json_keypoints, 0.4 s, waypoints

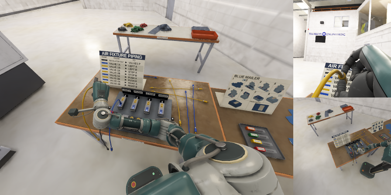R 599 81 1180, 86 24 -44, 50 -45 74, 2, tips 17 35 106, 19 60 108, 6 44 67, -9 40 60, -19 36 57. Base. Head -23 50. Camera 124 -31 1561, 59 -25 -77, -39 -92 0
{"arm": {"points": [495.6, 52.0, 1232.6, 593.9, 85.6, 1171.6, 604.8, 75.8, 1187.7], "thumb": [16.9, 35.1, 106.1], "index": [18.7, 59.9, 108.3], "middle": [6.2, 43.8, 66.5], "ring": [-9.3, 39.9, 60.2], "little": [-19.2, 36.0, 57.1]}, "base": [0.0, 0.0, 0.000], "head": [-0.398, 0.881]}

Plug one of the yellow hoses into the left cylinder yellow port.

{"arm": {"points": [505.9, 36.1, 1162.4, 594.3, 76.2, 1091.0, 606.4, 65.9, 1103.1], "thumb": [20.4, 57.7, 91.2], "index": [23.1, 37.3, 91.4], "middle": [6.2, 43.9, 67.0], "ring": [-9.4, 40.1, 59.9], "little": [-18.7, 36.4, 57.1]}, "base": [0.1, -0.3, 0.001], "head": [-0.397, 0.878]}
